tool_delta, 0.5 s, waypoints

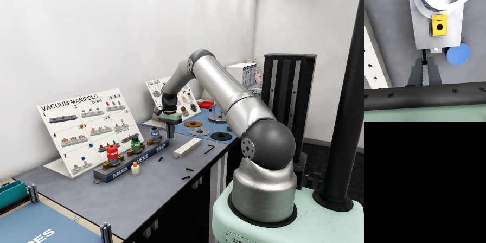R -63 454 1149, 0 100 1, -85 0 53, 9. Base. Camera 494, 0 31 95, 100 1 0

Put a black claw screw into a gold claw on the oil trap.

R523500476500501500492 B500500500
